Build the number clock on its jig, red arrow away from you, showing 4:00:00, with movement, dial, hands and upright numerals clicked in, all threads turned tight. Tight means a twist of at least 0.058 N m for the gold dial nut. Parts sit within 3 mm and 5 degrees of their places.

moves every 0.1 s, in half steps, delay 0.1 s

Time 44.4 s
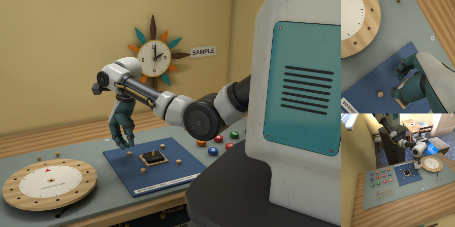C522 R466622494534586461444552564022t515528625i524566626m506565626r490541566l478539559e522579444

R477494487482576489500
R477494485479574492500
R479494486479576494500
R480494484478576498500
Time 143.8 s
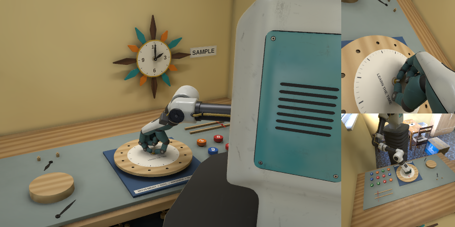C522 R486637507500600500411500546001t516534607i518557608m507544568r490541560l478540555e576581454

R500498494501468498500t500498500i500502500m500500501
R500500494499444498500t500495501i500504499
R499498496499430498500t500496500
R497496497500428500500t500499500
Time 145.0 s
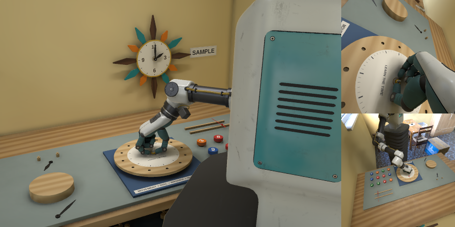C522 R485637506500600500401500483006t517532607i518562608m507543573r490540565l478540558e569575462

Ri501495500
Rt500498499i500494499
Rt500500498i500497498
Rt501510494i502489493m500500498r500500498l500500498
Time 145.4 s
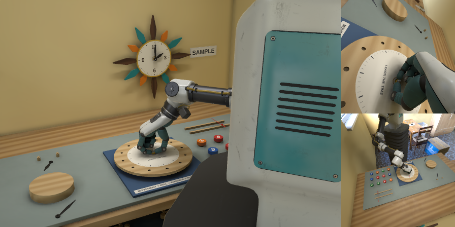C522 R485637506500600500401500484002t517533607i518557609m507543574r490540566l479539560e569575462

Rt503519489i504484488m500500497r500500497
Rt503522487i504481486m500500497l501500497
R501498498500506500500t503523486i505479485m500500497r500500497l501501497
R501502498500522500500m500500497r500500497
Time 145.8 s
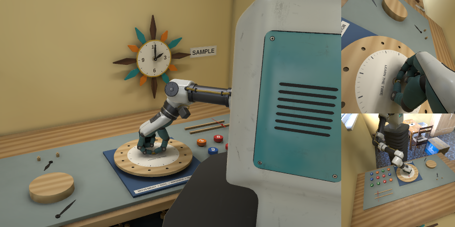C522 R485637506500600500401500484001t517534606i519556608m507543571r490540563l479539557e569575462

R501504498500540500500t503523485m500500497l500500498
R502504499502560499500i505479484m500500497r500500497l500500498
R504504499502574501500
R504504499500578500500m500500497r500501497l500501498
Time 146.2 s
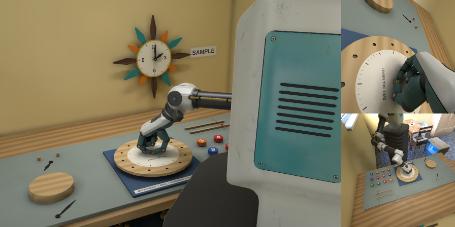C522 R485637506501600501401501514001t516534607i519556608m507544567r491540560l479540554e573576460

R504504499500576500500
R502504499500558500500m500500497l500501498
R502504499502532501500m500501498r499501498
hold
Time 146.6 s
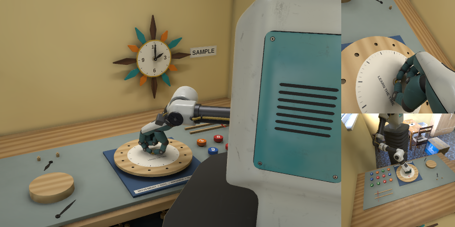C522 R485637506500600500416500555001t515534607i519557609m507544564r491541558l479541552e576582453

hold
hold
R504504499499534498500t506522485m500501499r500502499l500501499
R504504499499568498500
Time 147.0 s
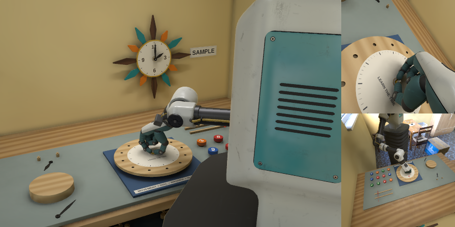C522 R485637506500600501418499557001t515534607i519557609m507544563r490541556l478541551e575583452

R505504497501588498500
R505504497502588501500
R505504495500576500500
R505504495500562500500
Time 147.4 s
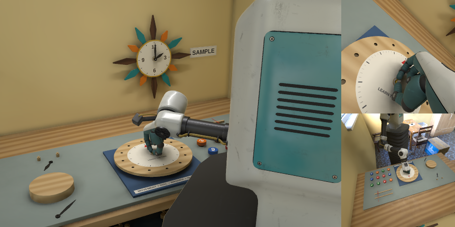C522 R486637506499600501459499591002t516534607i519557609m507545563r490543556l478542551e567592443

R505504495501538498500
hold
hold
hold
